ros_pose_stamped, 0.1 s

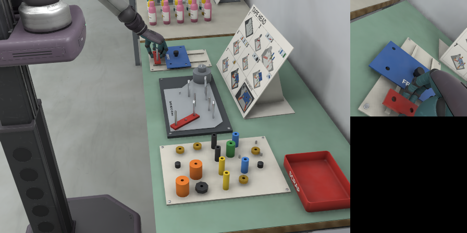R 393 490 25, 0 0 -100, 100 -1 0, 22, tips 15 28 124, 24 65 126, 6 66 125, -9 41 57, -21 41 52. Base. Camera 330 -1174 845, 7 82 -57, 99 -11 -3
pose: {position: {x: 0.3927, y: 0.4898, z: 0.0246}, orientation: {x: 0.710, y: 0.704, z: -0.001, w: 0.000}}
gripper: {position: 0.0224}
thumb: {thumb_x: 0.0149, thumb_y: 0.0283, thumb_z: 0.1240}
index: {index_x: 0.0243, index_y: 0.0652, index_z: 0.1257}
middle: {middle_x: 0.0059, middle_y: 0.0662, middle_z: 0.1250}
ring: {ring_x: -0.0095, ring_y: 0.0407, ring_z: 0.0573}
little: {little_x: -0.0214, little_y: 0.0407, little_z: 0.0519}
base: {forward: 0.0000, left: 0.0000, turn_left: 0.000}

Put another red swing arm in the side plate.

pose: {position: {x: 0.3963, y: 0.4787, z: 0.0460}, orientation: {x: 0.757, y: 0.654, z: -0.001, w: 0.001}}
gripper: {position: 0.0072}
thumb: {thumb_x: 0.0178, thumb_y: 0.0503, thumb_z: 0.1170}
index: {index_x: 0.0219, index_y: 0.0504, index_z: 0.1210}
middle: {middle_x: 0.0057, middle_y: 0.0566, middle_z: 0.1209}
ring: {ring_x: -0.0100, ring_y: 0.0412, ring_z: 0.0570}
little: {little_x: -0.0214, little_y: 0.0416, little_z: 0.0512}
base: {forward: -0.0002, left: 0.0000, turn_left: 0.000}
